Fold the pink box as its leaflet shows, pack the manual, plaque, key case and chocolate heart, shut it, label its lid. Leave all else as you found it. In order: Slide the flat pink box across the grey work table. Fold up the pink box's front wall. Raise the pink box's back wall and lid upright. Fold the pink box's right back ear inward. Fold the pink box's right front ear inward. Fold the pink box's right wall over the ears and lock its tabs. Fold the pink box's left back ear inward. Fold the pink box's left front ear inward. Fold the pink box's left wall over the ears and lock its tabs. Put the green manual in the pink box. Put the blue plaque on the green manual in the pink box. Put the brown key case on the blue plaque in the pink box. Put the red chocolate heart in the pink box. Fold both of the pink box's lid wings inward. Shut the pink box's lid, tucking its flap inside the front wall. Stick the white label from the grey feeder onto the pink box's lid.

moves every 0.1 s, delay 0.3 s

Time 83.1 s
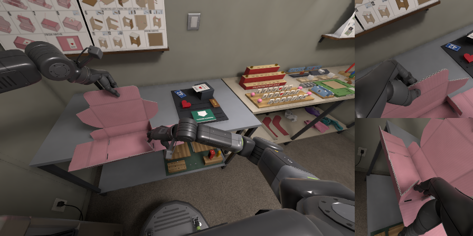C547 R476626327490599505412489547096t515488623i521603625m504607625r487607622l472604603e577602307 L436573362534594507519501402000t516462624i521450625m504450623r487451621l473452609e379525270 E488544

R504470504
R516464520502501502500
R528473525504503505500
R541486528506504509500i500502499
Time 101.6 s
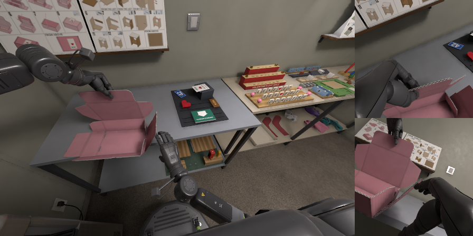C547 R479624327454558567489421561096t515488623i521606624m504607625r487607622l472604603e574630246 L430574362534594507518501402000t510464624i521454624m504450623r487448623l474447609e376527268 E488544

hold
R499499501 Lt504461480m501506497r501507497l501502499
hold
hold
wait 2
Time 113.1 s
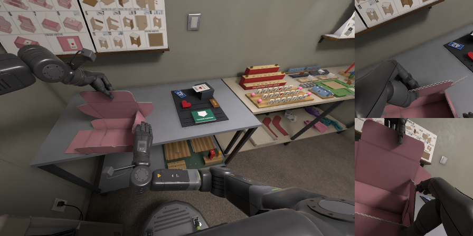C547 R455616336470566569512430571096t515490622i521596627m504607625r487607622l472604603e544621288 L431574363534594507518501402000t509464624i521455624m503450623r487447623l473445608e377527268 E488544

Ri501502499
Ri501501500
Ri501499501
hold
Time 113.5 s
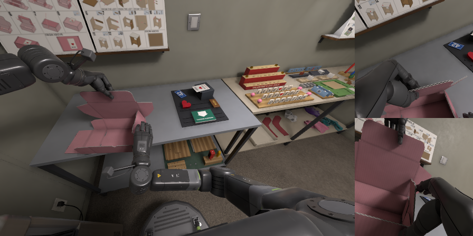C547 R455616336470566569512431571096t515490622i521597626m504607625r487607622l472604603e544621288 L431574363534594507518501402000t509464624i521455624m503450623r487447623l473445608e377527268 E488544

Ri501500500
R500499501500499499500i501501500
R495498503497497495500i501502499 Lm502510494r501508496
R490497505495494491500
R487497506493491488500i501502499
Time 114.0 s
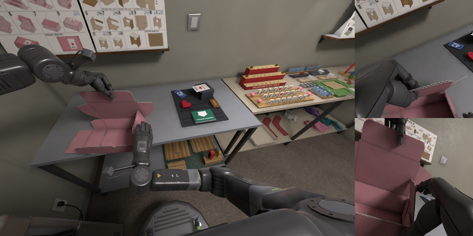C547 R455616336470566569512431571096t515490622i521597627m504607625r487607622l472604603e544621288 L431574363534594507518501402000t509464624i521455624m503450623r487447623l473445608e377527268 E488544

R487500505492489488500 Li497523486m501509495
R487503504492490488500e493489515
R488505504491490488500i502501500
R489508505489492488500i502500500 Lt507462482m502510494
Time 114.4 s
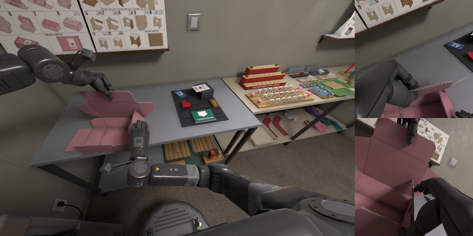C547 R451616338473575560495436577096t515490622i520598626m504607625r487607622l472604603e542619292 L431574363534594507518501402000t509465624i521456623m504450623r486447623l473445608e377527268 E488544

R491511505487494489500
R492513505487496489500i501499501e488487513
R495513504488496490500i501499501e491484518 Lt508461481i498521487m503511493
R498509503492497493500t500499501i500498501e495487514
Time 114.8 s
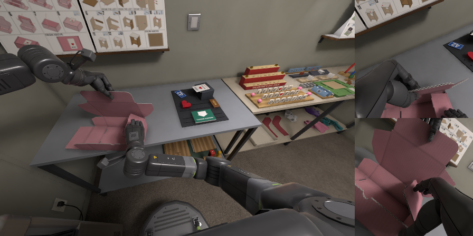C547 R446619339479586546478450584096t515491623i521598626m504607625r487607622l472604603e538615296 L431574363534594507518501402000t508465624i520457623m502450623r486447623l473445609e377527268 E488544

Rt500498500
Ri500499500 Lm501507496
Rt500498500i500500499 Li498520488m500506497
Ri500501499
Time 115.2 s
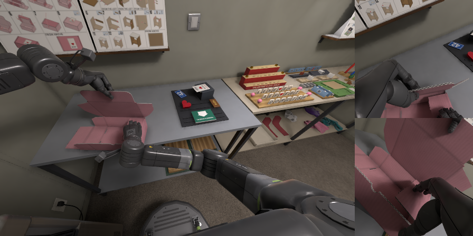C547 R445622340486592536470462587096t515490623i521597627m504607625r487607622l472604603e536611301 L431574362534594507518501402000t509465624i520457623m504451622r486447623l473445609e377527268 E488544

hold
Ri500498501 Lm501507496
Ri500496501 L502502502
Ri499495502 L502500507
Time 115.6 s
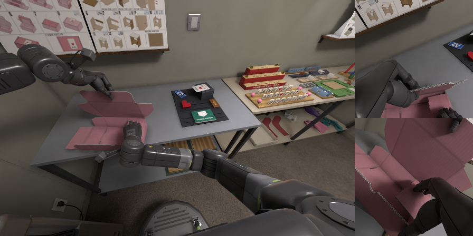C547 R445623339486592535470462588096t515486622i521598626m504607625r487607622l472604603e536610301 L431574363534594507518501402000t509465624i520457623m504451623r486447623l473445609e377527268 E488544

Rt499503500i499497501 L503499512
Rt499503501 L503498515
Ri500499500 L503498516
Ri500500499 L502499517m500505497r502509496l499501500
Rt500502500i500501499 L502498516
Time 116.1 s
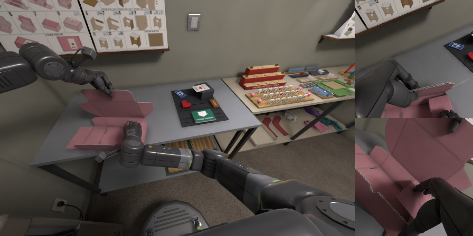C547 R445623339486592535470462587096t515488623i521596627m504607625r487607622l472604603e536610301 L431573365534594507518500402000t509465624i520456623m505451623r486447623l473445609e379527271 E488544

L502499516
R501500500499498499500i500497501 L502499514m501506496
R503501500498492495500i501496502
R504502500496486492500t500499500i501495502 L502500503
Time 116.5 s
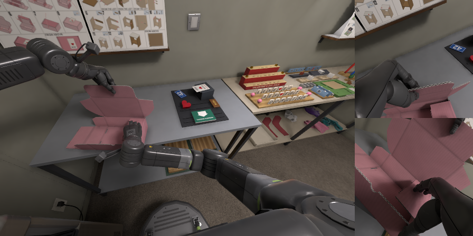C547 R445623339486592535470462588096t515489623i520598625m504607625r487607622l472604603e536610301 L431573372534594506518500402000t509465624i520456623m504451623r486448623l472445609e382528275 E488544

R505503499496483490500t500499500i501497500 Lt508461481i498521487m500505498l500502500
R505503498495482490500t499499500i501497500
R505503498495482490500i502498500
R505503499495481490500i502496501
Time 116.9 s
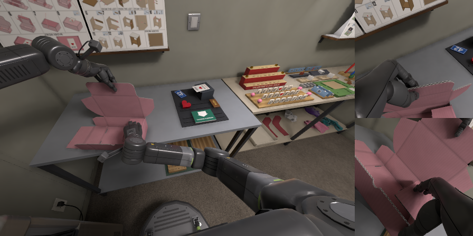C547 R446623339489594531457467584096t516488623i520599626m504607625r487607622l472604603e539608304 L431572375534594506518500402000t509465624i520456623m505451622r486448623l472444609e383528277 E488544

R505504501496481490500t498502500
R506504503497481491500i501495501e510484516
R506505507498481492500i501495501 Le501497500
R507506510499480493500t498501500
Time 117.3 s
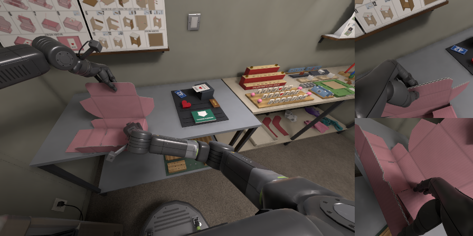C547 R448625339495597524434479572096t516486622i521598626m504607625r487607622l472604603e543604309 L431573375534594506518500402000t510465624i520454624m505451623r487449622l472446609e383528277 E488544

R508506512500480493500t498502500i500496501 Lt506462481i498524486m500506496r502506497l501501500
R508506512500480493500t498503500
R508507514500480494500t498504501i499498501
R508509517500480494500t498504501r501499500 Li498525485r501504498l500501500
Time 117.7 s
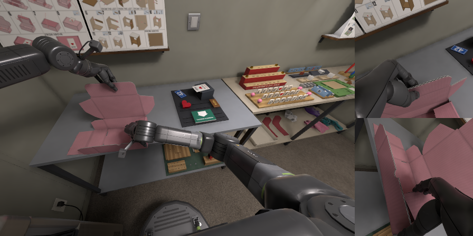C547 R450627341500598521416489553096t516488622i522595627m504607625r487607622l472604603e548598314 L431573375534594506519500402000t511464624i520454624m505451623r487450622l472446609e384527276 E488544

R510512521501480495500i499506499r501498500
R510513522502479496500i500511497 Lr500502499
R512515522502479497500i500512497
R512514519501481498500i500510497 L502497499500501501500
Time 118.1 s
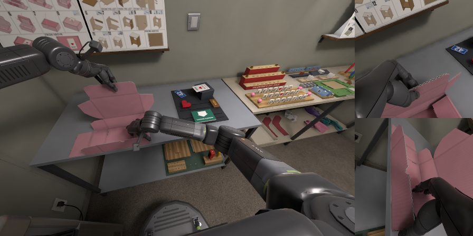C547 R453630347503597522404497529095t515491623i521593628m504607625r487608621l472604603e551593318 L431573374534594507519500402000t511465624i520453624m504452623r488452621l473447609e383527276 E488544

R509510511t499501500i500504499r500501500
R504504504l501500500
R502501500500499500500i500498501 Lt504461481i498527484r500501500l500501500
hold
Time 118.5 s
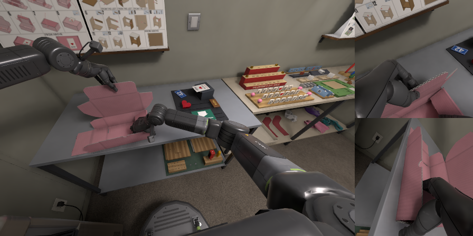C547 R456635355501597525400500503096t515492623i521607624m504607625r488606621l471604602e554590319 L431573374534594507519500402000t511465624i520453625m504452622r488452621l473448609e383527276 E488544

Rt500500501l502500500
R501500500499500500500
Rt501500500
Ri500498501
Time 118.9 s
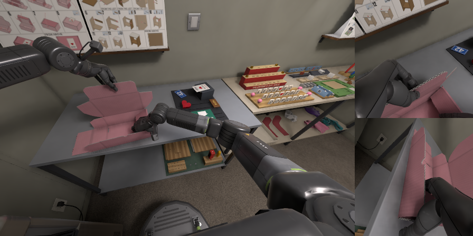C547 R457636355500597525400500501096t515493623i521607624m504607625r488607621l471605602e554590319 L431573374534594507519501402000t511464625i520452625m504452622r488452621l473449609e383527276 E488544

hold
Rl500499501
L501499498t503462481r500500501l500501500
hold
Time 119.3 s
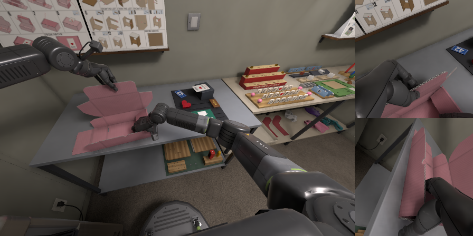C547 R457636355500597525400500502096t516492624i521606624m504607625r488607621l472605602e554590319 L431573375534594507519501402000t511464625i520452625m504452622r488452621l473449609e383527276 E488544

hold
Rt499500500l500498501 Lr500502499
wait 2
Rl501497502
Ri499500500
hold
Rl500499501 Lt502462480i498528483r500501500l500501500
hold
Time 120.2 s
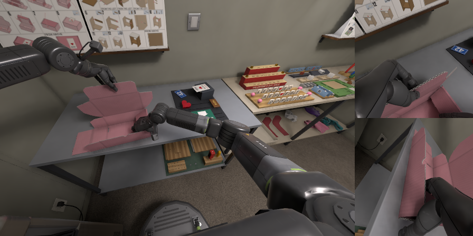C547 R457636355500597525400500501096t516492623i521605624m504607625r488607621l472604602e554590319 L431573374534594507519501402000t511464625i520452625m504452622r487452622l473450609e383527276 E488544

hold
Ri501500500
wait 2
Rt499500500l500501500
R502500499
R502501499 Lt501462481m501504498l500501500
R502502499i499501500 L501498500
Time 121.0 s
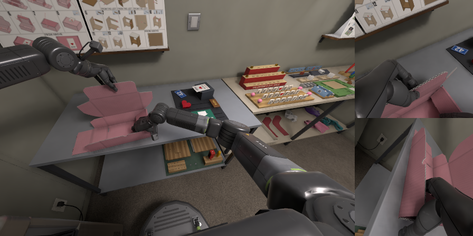C547 R457636355500597525400500501096t516492623i522605624m504607625r488607621l472603603e554590319 L431573374534594507519501402000t511464625i520453625m504452622r487452622l473451609e383527276 E488544

R501502500 L499498507
L495497517m500502499
L493497524
R501500499l500498501 L492497526
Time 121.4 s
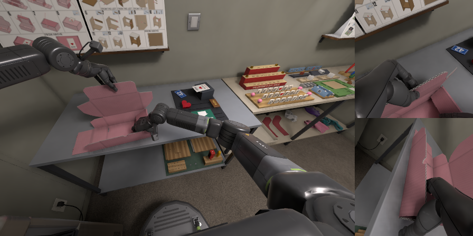C547 R457637355500597525400500501096t515492623i521606624m504607625r488607621l472605602e554590319 L431573375534594507519501402000t511464625i520452625m505452623r487452622l473451609e384527277 E488544

L493497526
Rt500499500 L492499526
Rt500497500l500499501 L492501527
Rt500496500 L491502527
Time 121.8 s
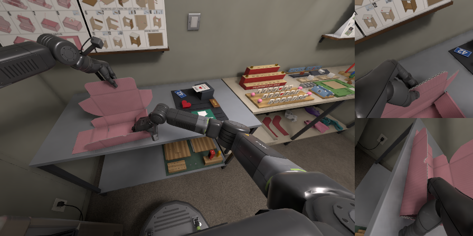C547 R457637355500597524400500501096t515492623i521606624m504607625r488607621l472605602e554590319 L428572384534594506518500402000t511464625i520452625m505451623r487452622l473451609e389530283 E488544

L492504526m499501499r502505497
Rl501497502 L492506525
L495505517
Ri501499500l502496502 Lm500504498r500503499
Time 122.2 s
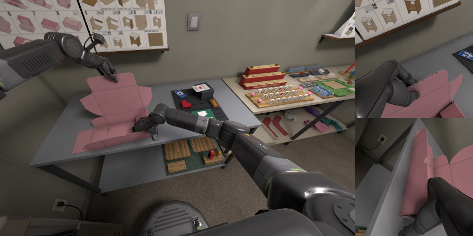C547 R457637355500597524400500501096t515488623i521607624m504607625r488607621l471606601e554590319 L425573395534594506518499402000t511464625i520452625m505451623r487453622l473451609e398534292 E488544

L500498495e495495496
Ri501499500 L503496486
Rl501497502 L504495481
Rt500499500i500499500l501496502 L505496480
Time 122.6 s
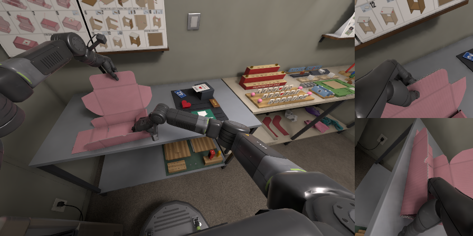C547 R457637355500597524400500501096t515488623i521606624m504607625r488607621l472604602e553590319 L423575401534594506518499402000t511464625i520451625m504451623r488454621l473451609e403536295 E488544

Ri500497501l501497502 L506497480
Ri499496502l500498501 L506498480
Ri499494502l500498501 L506499479t500463481
Rt500501500l500499500 L506500479
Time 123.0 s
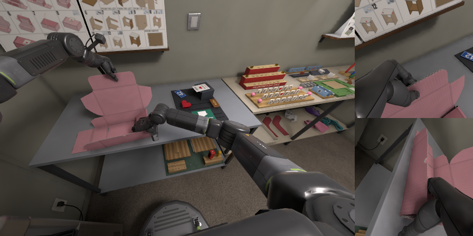C547 R457637355500597524400500501096t515487623i522605624m504607625r488607621l472603603e554590319 L425573395534594507518500402000t511464624i520451625m504452623r487454622l473451609e396532290 E488544

L504501485
L502501491
hold
hold
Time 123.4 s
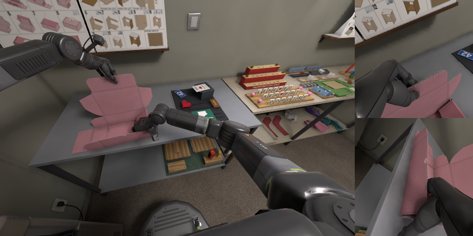C547 R457637355500597524400500501096t515488623i521600626m504607625r488607621l472603603e553590319 L427572388534594507518501402000t511464624i520452625m504452623r487454622l473451609e390530285 E488544

Rl500499501
Ri500498500l500498501
Rl501497502
Ri500498500l501495502
Ri499496501l501495502
Rl501495502 Lt499463481r501503498
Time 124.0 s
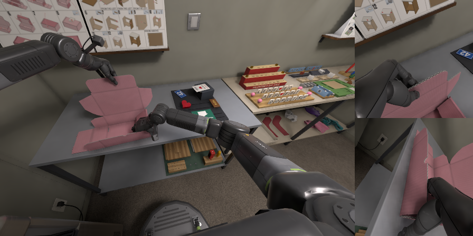C547 R457637355500597524400500501096t516488623i521598626m504607625r488607621l472603603e553590319 L427572387534594507518501402000t511464624i520452625m504452623r487454622l473451609e390530285 E488544

Ri499496501l501496502
Rl501496502
Rl501495502
hold
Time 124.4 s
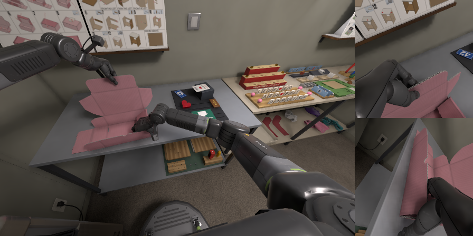C547 R457637355500597524400500501096t516488623i521596626m504607625r488607621l473600604e553590319 L427572387534594507518500402000t510464624i520452625m504452623r487454622l473451609e390530285 E488544

hold
hold
hold
Ri500499500
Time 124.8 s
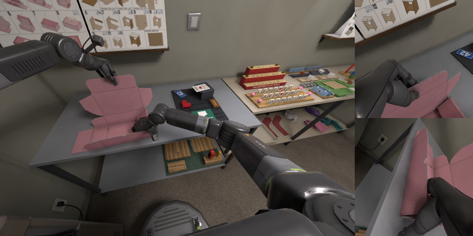C547 R456637355500597524400500501096t516488623i521594627m504607625r488607621l473598605e553590319 L427572387534594507518500402000t510464624i520452625m504452623r487453622l473451609e390530285 E488544

hold
Rl500496502 Lt499463481r501502499
hold
Ri500500501
hold
Ri500501500
Ri499501499
Ri499503498l500499500
Ri499506498 L501502498
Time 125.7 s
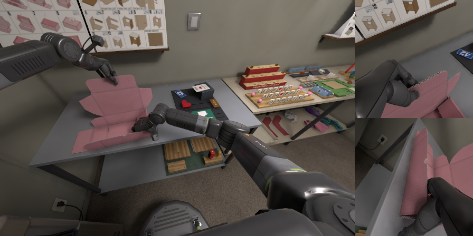C547 R456637355500597524400500501096t516488623i521597627m504607625r488607621l473597606e553590319 L427572387534594507518500402000t510464624i520452625m504452623r488453622l473451609e390530285 E488544

R502499500i499507497l500501499 L502503498
R501498505500498500500i500508497
R500496511500496500500i500508497 L502503498i497529482r500501500
R499495517500494501500i500508497
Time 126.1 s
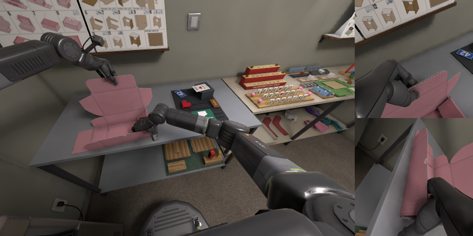C547 R457637355500597524400500501096t516488623i521598627m504607625r488607621l473596606e553590319 L427572387534594507518500402000t510464624i520452625m504452623r488453622l473451609e390530285 E488544

R498496520500493501500i500508496
R498497522500491500500t499500500i500508497l501499501
R498498523500490500500
R499498523500490500500i500503499l501498501
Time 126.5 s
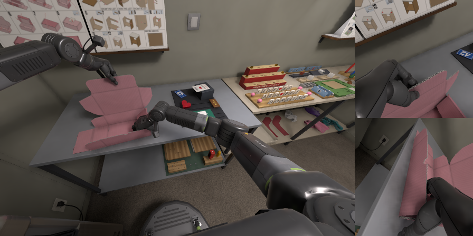C547 R456636359499597524400500497096t516488623i521602625m504607625r488607621l473597605e552589320 L427572387534594507519501402000t510464624i521452625m504452623r488453622l473451609e390530285 E488544

R500499522500491500500i501500500 Li497528483m501502499
R504499519500492500500i500498501l500499500 Li497529482
R507499517500494500500l499500500
R510500515500496500500i499497501 Li497528484m499500500
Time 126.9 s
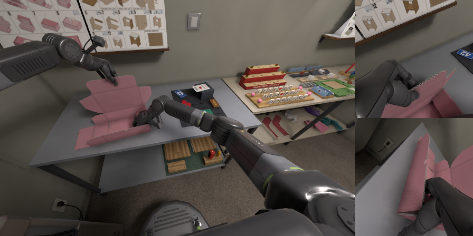C547 R455636369495597524402500482096t515488623i521608623m504607625r488607621l474597606e544585321 L428573387534594507519501402000t510464625i521452625m504452622r488453622l473451609e391530285 E488544

R511500513500497500500
R509500509500498500500i498495501
Ri498495501 Lt498463481m500503499
Ri498495501l499499500 Lr501504497
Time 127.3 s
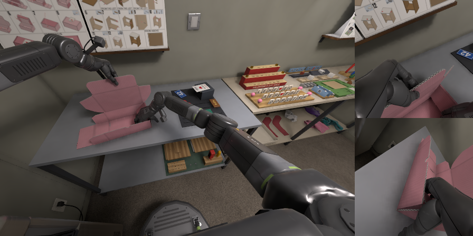C547 R457636375493597523403500474096t515488623i522608623m504607625r488607621l474598605e540583321 L428573387534594507519501402000t511464624i521451625m505451623r488454622l473451609e391530285 E488544

hold
Ri498496502
Ri498496502 Lr500501499
Ri498497501
Rl499504499
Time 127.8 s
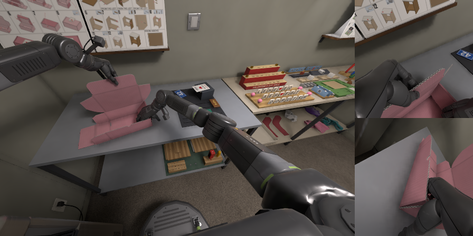C547 R458636377493597523404500472096t515488623i521605624m504607625r488607621l473598605e539582321 L428573387534594508519501402000t511464625i521451625m504452623r488455620l473451609e390530284 E488544

Rl499506498
Rl499506497
Lr500500501
hold
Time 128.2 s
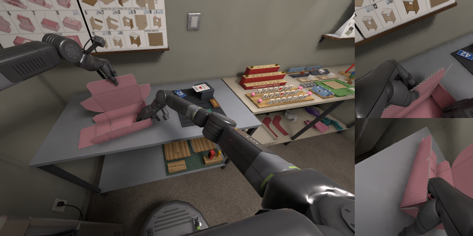C547 R458637376493597523404500472096t515488623i521603625m504607625r488607621l472600604e539582321 L428573387534594508519501402000t511464625i521451625m504452623r488455620l473451609e390530284 E488544

Ri499501499
Ri499502499 Lr500502499
hold
Ri500503499
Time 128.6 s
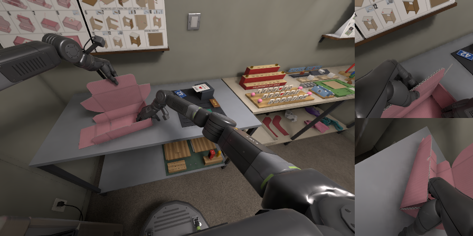C547 R458637376493597523404500472096t515488623i521603625m504607625r488607621l473601604e539582321 L428572387534594508519501402000t511464625i521451625m504452623r488455621l473451609e390530284 E488544

hold
Ri500503499
hold
Lr501500500
hold
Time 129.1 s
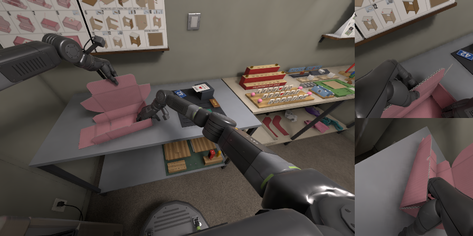C547 R459636377493597523404500472096t515488623i521607624m504607625r488607621l473601604e539582321 L428573387534594508519501402000t511464625i521451625m504452623r488455621l473451609e390530284 E488544

Ri498498500
Ri498497501
hold
hold
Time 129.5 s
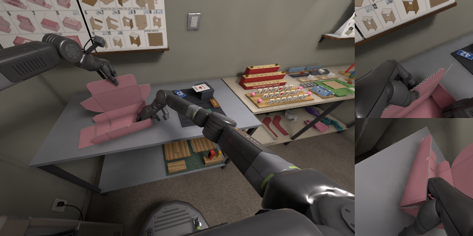C547 R459636377493597523404500472096t515488623i522608623m504607625r488607621l473601604e539582321 L428573387534594508519501402000t511464625i521451625m504452623r489455621l473451609e390530284 E488544

Ri499498500
R501498499
R501498495501502500500 Lr499500500
R501498489
R502498481500504500500
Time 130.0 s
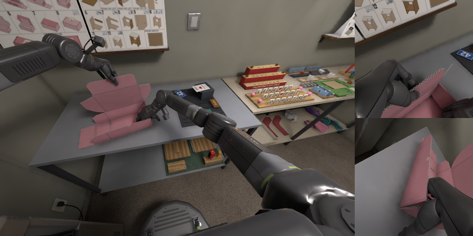C547 R458636376493597523404500472096t515488623i521605624m504607625r488607621l473601604e539582321 L428573387534594508519501402000t511464625i521451625m504452623r489455621l473451609e390530284 E488544

R504499476500504500500e523507500
R504499474500505500500i499502499 Li497529483
R504499474500504501500
R504499473499504501500i500503499
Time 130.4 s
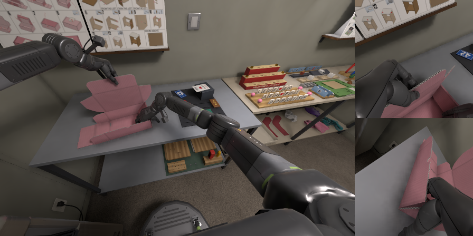C547 R458636371495597524403500476096t515488623i520603625m504607625r488607621l472601604e545585321 L428572387534594507519501402000t510464625i521452625m504452623r487454621l473451609e390530285 E488544

R503500474499504500500i501503499
R503500478500504500500i501503499 Li497527483r501504498
R502500484i502501500
R502500490
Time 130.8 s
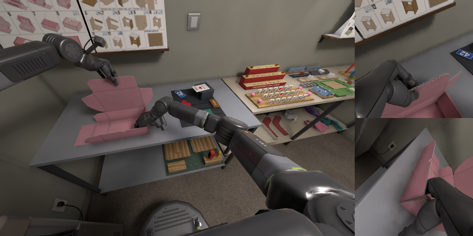C547 R459636361496597524402500482096t515488623i520606624m504607625r488607621l472602604e552588320 L428573387534594507518501402000t509465624i521454624m504452623r487452622l473451609e390530285 E488544

Ri502499500
R501500497i501498501m501499501
Rm501498501
Ri501497501
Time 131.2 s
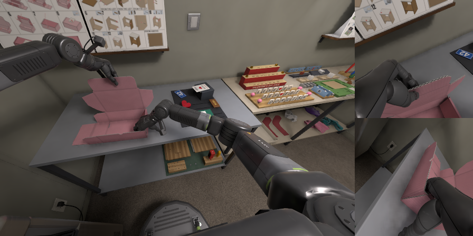C547 R459636358496597524401500484096t515488623i521608623m504608625r488607621l472602604e554589320 L428572387534594507518500402000t509465624i521455624m504452623r487451622l473451609e390530285 E488544

hold
Ri501497501m500498500
Ri500497501
Rm500498500
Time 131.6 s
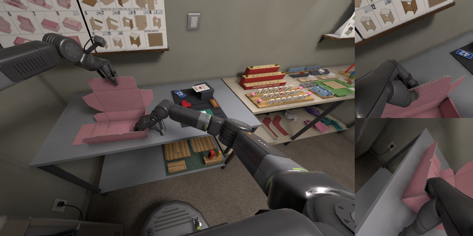C547 R459636358496597524401500484096t515488623i521607624m504607625r488607621l472602604e554589320 L428572387534594507518500402000t509465624i521455624m504452623r487451622l473451609e390530285 E488544

Ri500497501
R501499498500500500500i500497501
hold
Ri500497501
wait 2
